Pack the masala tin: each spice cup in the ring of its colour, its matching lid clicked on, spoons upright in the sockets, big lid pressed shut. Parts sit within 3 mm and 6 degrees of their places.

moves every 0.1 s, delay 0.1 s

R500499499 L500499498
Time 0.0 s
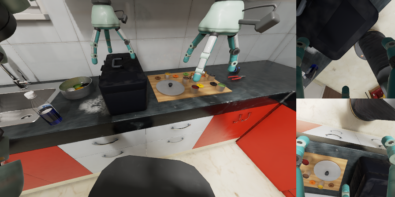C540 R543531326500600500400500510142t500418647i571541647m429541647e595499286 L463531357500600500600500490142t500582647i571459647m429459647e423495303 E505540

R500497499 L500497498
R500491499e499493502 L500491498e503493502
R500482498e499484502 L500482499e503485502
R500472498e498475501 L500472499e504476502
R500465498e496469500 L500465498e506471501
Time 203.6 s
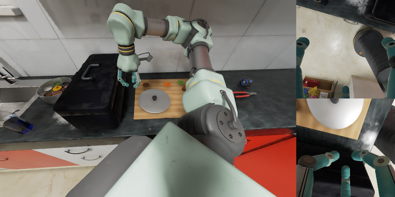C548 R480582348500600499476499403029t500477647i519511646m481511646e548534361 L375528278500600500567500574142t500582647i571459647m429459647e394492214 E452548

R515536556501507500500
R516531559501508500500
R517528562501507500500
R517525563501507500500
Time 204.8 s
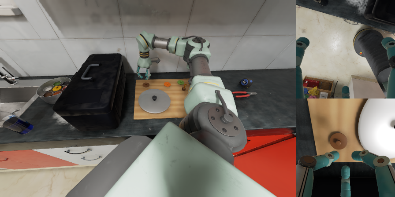C548 R494611404500600499455499411029t500477647i519511646m481511646e552548362 L375528278500600500567500574142t500582647i571459647m429459647e394492213 E452548

R502522508
hold
hold
hold
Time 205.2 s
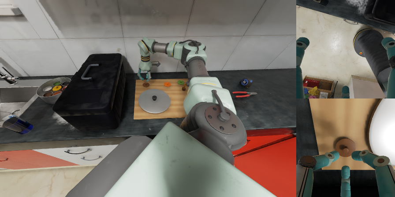C548 R495617406500600500455500411029t500477647i519511646m481511646e551550362 L375528278500600500567500574142t500582647i571459647m429459647e394492213 E452548

hold
hold
R501506499t500503499i498499499m503498499
R501514499t500506498i493496497m507496497
R501522499t500502499i498499499m502499499
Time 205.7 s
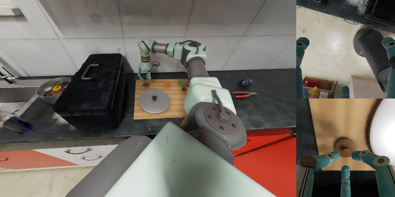C548 R495619406500600500455500411023t500480646i517510645m483510646e551551363 L375528278500600500567500574142t500582647i571459647m429459647e394492214 E452548

R500525499t500499501i501501501m498501501
R500523498
R500518498t500498501e494506501
R500511498
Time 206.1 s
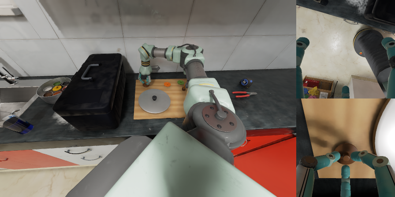C548 R495626406500600500455500411026t500479647i518510646m482510646e550555363 L375528278500600500567500574142t500582647i571459647m429459647e394492213 E452548

hold
hold
hold
hold
Rt500505500i496498500m504498500
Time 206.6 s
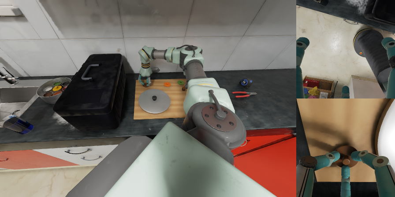C548 R495628406500600500455500411026t500479647i518510646m482511646e549555363 L375528278500600500567500574142t500582647i571459647m429459647e394492213 E452548

hold
Rt500505500i496498500m504498500
Rt500505500i496498500m504497500
Rt500504498i496497498m504497498
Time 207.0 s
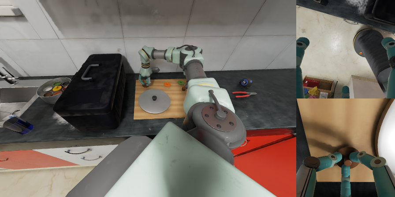C548 R495628406500600500455500411017t500484647i514509647m485508647e549555363 L375528278500600500567500574142t500582647i571459647m429459647e394492213 E452548

Rt500511494i486492492m514492492
Rt500516490i478488485m522488485
Ri479489486
R500491498t500514492i478489485m523489485
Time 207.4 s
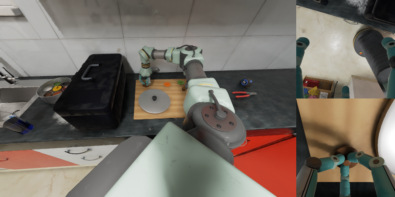C548 R495628406500600500455500411009t500490644i512506645m488505645e549555363 L375528278500600500567500574142t500582647i571459647m429459647e394492213 E452548

R500478498i477489484m523489484
R500460498
R500444498
R498437489
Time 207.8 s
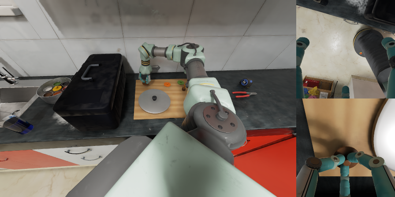C548 R495619406500600500455500411009t500490644i512506645m488505645e551551362 L375528278500600500567500574142t500582647i571459647m429459647e394492213 E452548

R494440474
R490449457
R486460444
R485468436
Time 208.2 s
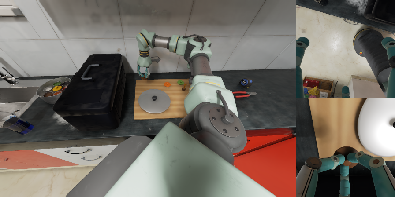C548 R492603396500600500455500411009t500490644i512506645m488505645e554544361 L375528278500600500567500574142t500582647i571459647m429459647e394492213 E452548

R484473432m524490484
R483475430
R483475429
R483475429
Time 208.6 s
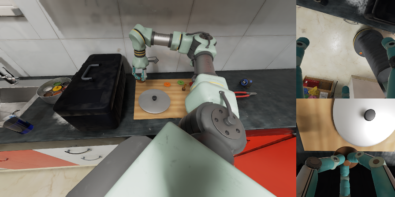C548 R487595375500600500455500411009t500490644i512506645m488505645e556542361 L375528278500600500567500574142t500582647i571459647m429459647e394492214 E452548

R483473430e483486502
R483469432
R484464435
R486457440
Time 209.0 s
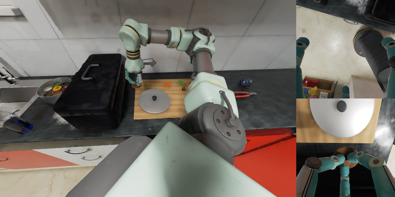C548 R481586355500600500455500411009t500490644i512506645m488505645e551537361 L375528278500600500567500574142t500582647i571459647m429459647e394492214 E452548

R487451445
R489452453
R491458462
R494470473i476489484m524491484
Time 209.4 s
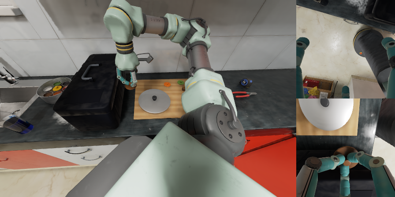C548 R478572340500600500455500411009t500490644i512506645m488505645e543529361 L375528278500600500567500574142t500582647i571459647m429459647e394492214 E452548

hold
hold
hold
hold
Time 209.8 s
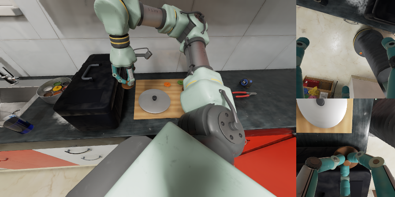C548 R477568336500600500455500411008t500490644i512506645m488505645e540527361 L375528278500600500567500574142t500582647i571459647m429459647e394492214 E452548

hold
R501498498
B501501500
B505505500
B510510500
R497499499 B516516500
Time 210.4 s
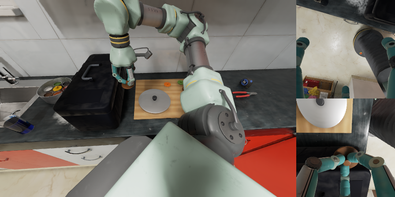C548 R477568336499600500455500411008t500490644i512506645m488505645e538526360 L375527278500600500567500574142t500582647i571459647m429459647e392492214 E452548

B522521501
B528526501
B532531501
B536535500
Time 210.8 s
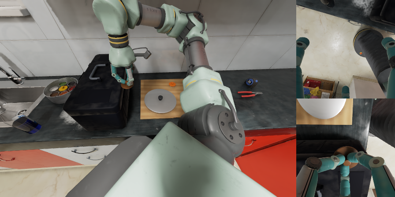C548 R476568336500600500455500411008t500490644i512506645m488505645e536526360 L374528278500600500567500574142t500582647i571459647m429459647e390493214 E452548

B540539500
Ri476490484m525492484 B543542501
B546545501
B549548501
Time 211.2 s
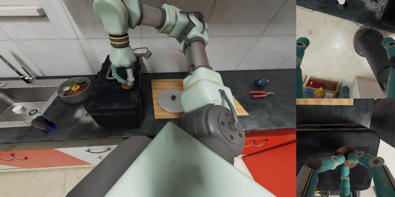C548 R476568336500600500455500411008t500490643i512506645m488505645e536526360 L374528278500600500567500574142t500582647i571459647m429459647e390492214 E452548

B551550501
B552551501
B553551501
B553551501
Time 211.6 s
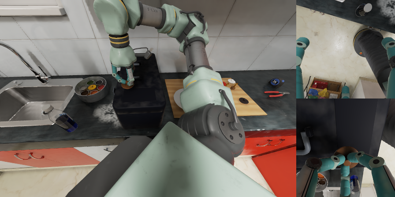C548 R477568336500600500455500411008t500490643i512506645m488506645e536527360 L374528278500600500567500574142t500582647i571459647m429459647e390492214 E452548

B552550501
B550549501
B549547501
Ri475490483 B546545501
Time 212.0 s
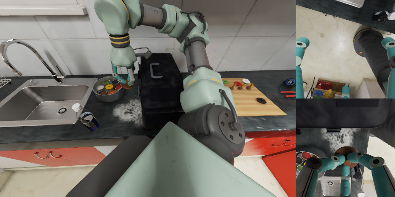C548 R477568336500600500455500411008t500490643i512506645m488506645e537526360 L375528278500600500567500574142t500582647i571459647m429459647e391492213 E452548

B543542501
B539539501
B536535501
B531530500
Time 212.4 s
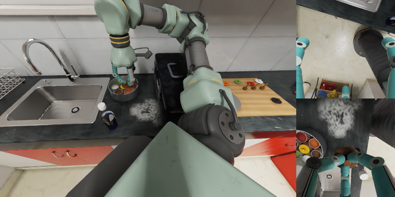C548 R477568336500600500455500411008t500490643i512506645m488506645e539526360 L375528278500600500567500574142t500582647i571459647m429459647e392492213 E452548

B526525500
B521520500
B516515501
B510510500
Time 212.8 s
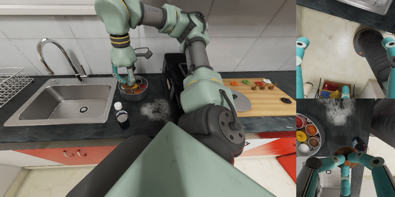C548 R477568336500600500455500411008t500490643i512506645m488506645e541526361 L375528278500600500567500574142t500582647i571459647m429459647e394492213 E452548

hold
Rt500512493
hold
hold
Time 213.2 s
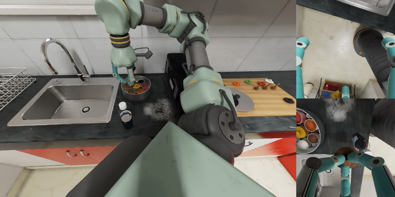C548 R477568336500600500455500411008t500490643i512506645m488506645e541526361 L375528278500600500567500574142t500582647i571459647m429459647e394492213 E452548

hold
hold
hold
hold
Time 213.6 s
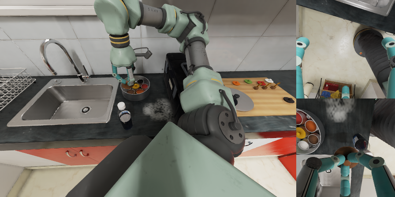C548 R477568336500600500455500411008t500490643i512506645m488506645e540527360 L375528278500600500567500574142t500582647i571459647m429459647e394492214 E452548

Ri474491483
hold
hold
hold
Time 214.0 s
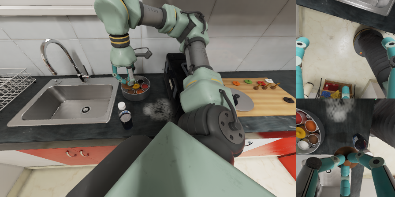C548 R477568336500600500455500411008t500490643i512506645m488506645e540527361 L375528278500600500567500574142t500582647i571459647m429459647e394492214 E452548

hold
R498510507
R497522517
R495537529
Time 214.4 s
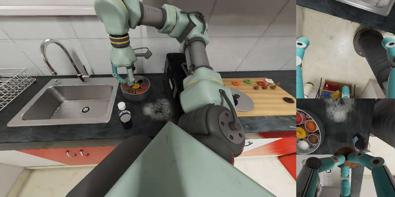C548 R477569337500600500455500411008t500490643i512506645m488506645e541528361 L375528278500600500567500574142t500582647i571459647m429459647e394492214 E452548

R493547539
R491552546
R490553551501501500500
R489551554
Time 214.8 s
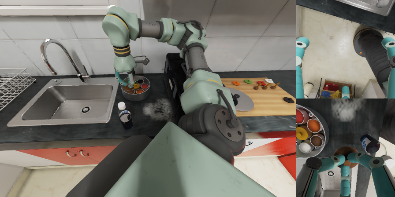C548 R474584349500600499455499411008t500490643i512506645m488506645e542537363 L375528278500600500567500574142t500582647i571459647m429459647e394492214 E452548

R489549556501501500500
R489547558t500511494m526492484
R489545556
R491541544
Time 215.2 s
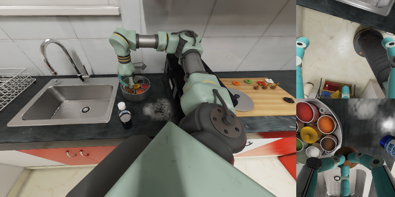C548 R470599367500600499454499411008t500490644i512506645m488506645e540544364 L375528278500600500567500574142t500582647i571459647m429459647e394492214 E452548

R494535530
R497523515
R499512506
hold
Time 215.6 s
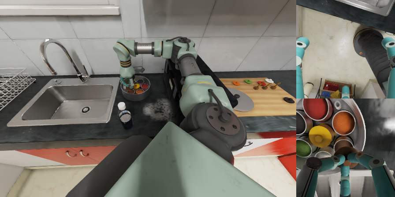C548 R469610377500600499454500411008t500490644i512506645m488506645e538548364 L375528278500600500567500574142t500582647i571459647m429459647e394492213 E452548

hold
hold
hold
R501509501
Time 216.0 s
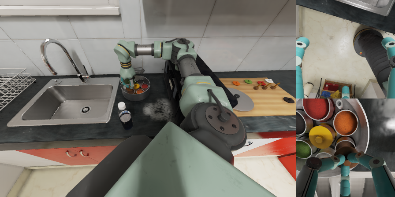C548 R468611377500600500454500411008t500490644i512506645m488506645e538549364 L375528278500600500567500574142t500582647i571459647m429459647e394492214 E452548

R502519502
R502523502
R501522501
R500518499
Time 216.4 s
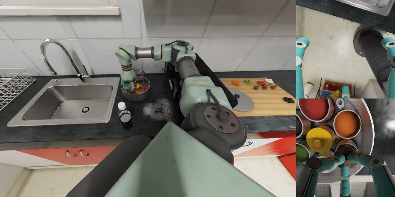C548 R469617378500600500454500411008t500490644i512506645m488506645e538552364 L375528278500600500567500574142t500582647i571459647m429459647e394492214 E452548

R500516498
R500512498
R501509499
R501506499
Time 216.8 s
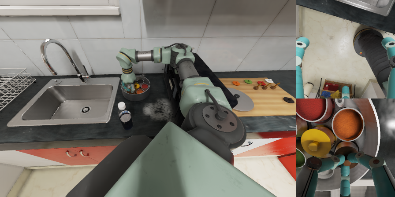C548 R468621379499600500454500411009t500490644i512506645m488506645e538554365 L375528278500600500567500574142t500582647i571459647m429459647e394492214 E452548

R501503499
R501497499
R501491499
R501490499
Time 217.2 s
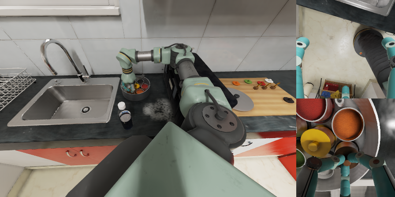C548 R469620378500600500454500411009t500490644i512506645m488506645e538553364 L375528278500600500567500574142t500582647i571459647m429459647e394492214 E452548

hold
hold
hold
hold
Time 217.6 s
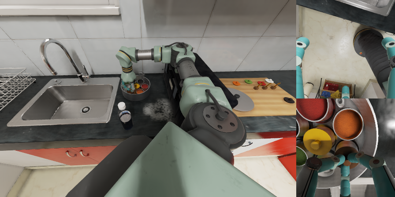C548 R469618378500600500454500411009t500490644i512506645m488506645e538553364 L375528278500600500567500574142t500582647i571459647m429459647e394492214 E452548

Rt500510495m526493484
hold
R501502498
R501506498i475491484m525493484
R501506498
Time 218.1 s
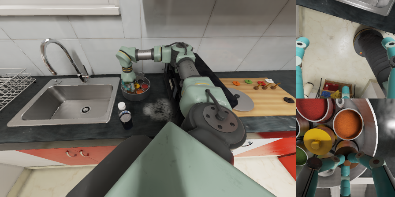C548 R469619378500600500454500411009t500490644i512506645m488506645e538553364 L375528278500600500567500574142t500582647i571459647m429459647e394492214 E452548

Rt500509495i476492485m524494485
hold
hold
Rt500506497i482493490m517493490
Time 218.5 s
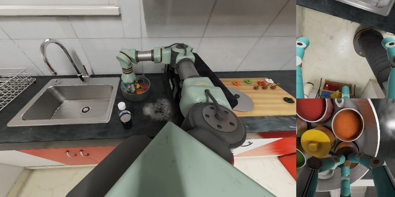C548 R469620378500600500454500411011t500489644i513507645m487506645e538554364 L375528278500600500567500574142t500582647i571459647m429459647e394492214 E452548

Rt500502499i493498497m507498497
Rt500499500i501500500m499500500
Rt500498500i502501500m499501500
Rt500497500i503502500m498502500
Rt500496500i503502500m497502500
Rt500493501i505503501m495504501
Rt500493501i506504501m494505501
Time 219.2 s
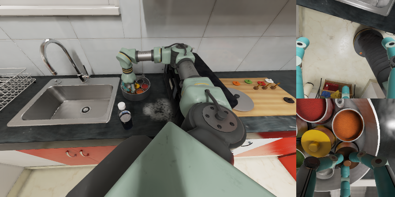C548 R469620378500600500454500411018t500484645i515508645m484508645e538553364 L375528278500600500567500574142t500582647i571459647m429459647e394492214 E452548

Rt500494502i507504502m494505502
Rt500495502i506504502m495505502
R500498499t500496502i505504502m496504502
R500487499
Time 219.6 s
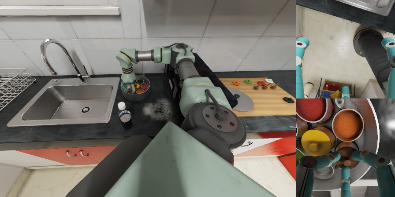C548 R469620378500600500454500411029t500479646i521512646m480512646e538553364 L375528278500600500567500574142t500582647i571459647m429459647e394492214 E452548

R500473497t500497501
R499456489t500499500i499499500m500499500
R499445478t500501500i497498500m502498500
R499444463500499500500m503497499
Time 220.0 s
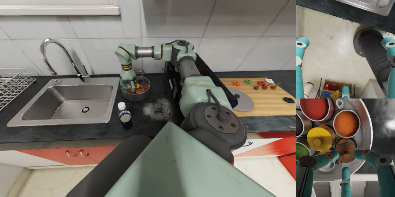C548 R469610376500600500454500411033t500477647i522513647m478513647e539548364 L375528278500600500567500574142t500582647i571459647m429459647e394492213 E452548

R498447452500498500500i497498500e497472498
R498451444
R498452442500497499500
R498452442
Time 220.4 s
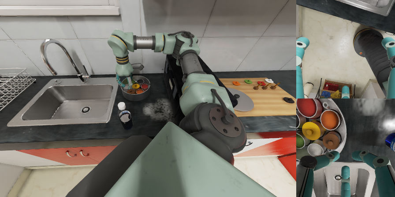C548 R468594361500600500455500411028t500478647i519511647m481511646e538540364 L375528278500600500567500574142t500582647i571459647m429459647e394492214 E452548

R498450443500497500500
R498449445
R498449448499498500500
R499456456499498499500
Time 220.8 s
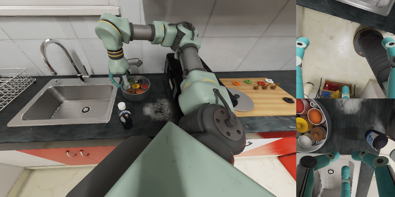C548 R467579344499600501458500409028t500478647i519511647m481511646e534532362 L375528278500600500567500574142t500582647i571459647m429459647e394492214 E452548

R499465466
R500477479
R500487489500499500500
hold
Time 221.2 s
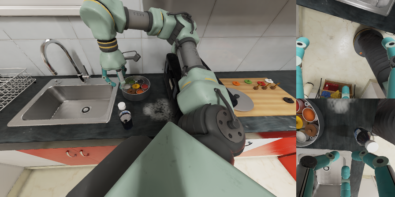C548 R467571336500600500459500409028t500478647i519511647m481511646e530527361 L375528278500600500567500574142t500582647i571459647m429459647e394492214 E452548

hold
hold
hold
B499499500
B495495500
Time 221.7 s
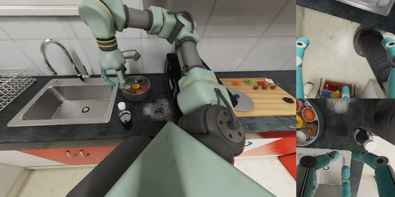C548 R467570336500600500459500409028t500478647i519511647m481511646e531526361 L375528278500600500567500574142t500582647i571459647m429459647e394492214 E452548

B489490500
B483485500
B477480499
B472475499
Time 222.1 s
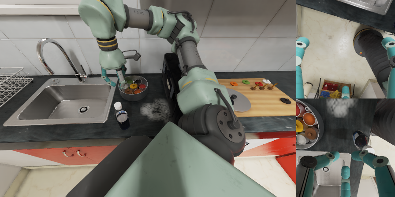C548 R468570335500600500459500409028t500478647i519511647m481511646e532526361 L375528278500600500567500574142t500582647i571459647m429459647e395492213 E452548

B467470499
B463466499
B459463499
B455460499
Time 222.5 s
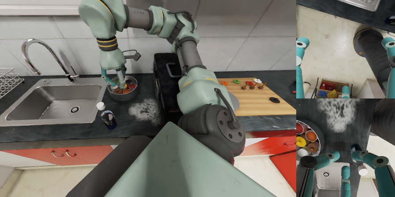C548 R467570336500600500459500409028t500478647i519511647m481511646e531526361 L375528278500600500567500574142t500582647i571459647m429459647e395492213 E452548

B451457499
B449454499
B447453499
B446452498
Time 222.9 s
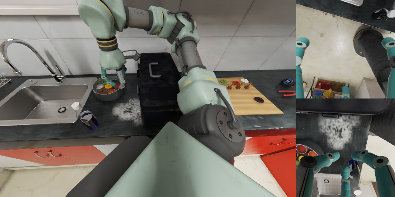C548 R467570336500600500459500409028t500478647i519511647m481511646e531526361 L375528278500600500567500574142t500582647i571459647m429459647e394492213 E452548

B445451498
B446451499
B446451499
B447453499
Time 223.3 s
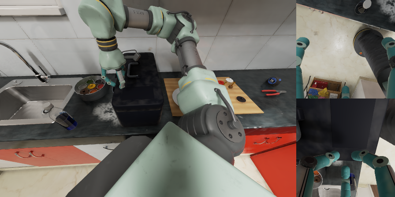C548 R467570336500600500459500409028t500478647i519511647m481511646e530527361 L375528278500600500567500574142t500582647i571459647m429459647e394492214 E452548

B449455499
B452457499
B455459498
B459463499
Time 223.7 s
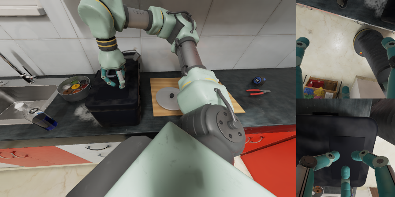C548 R466570336500600500459500409028t500478647i519511647m481511646e529527361 L374528278500600500567500574142t500582647i571459647m429459647e393492214 E452548

B463467499
B467471499
B472475499
B478480500
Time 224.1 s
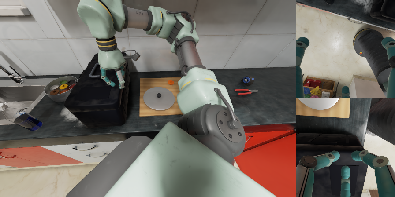C548 R466570336500600500459500409028t500478647i519511647m481511646e529526361 L374528278500600500567500574142t500582647i571459647m429459647e393493214 E452548

B484485500
B489490500
hold
R499499498
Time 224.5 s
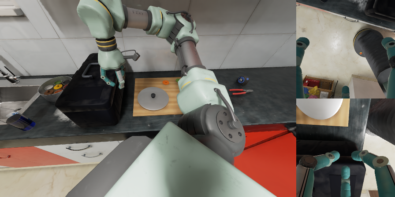C548 R466570336500600500459500409028t500478647i519511647m481511646e529526361 L374528278500600500567500574142t500582647i571459647m429459647e392493214 E452548

hold
hold
hold
hold
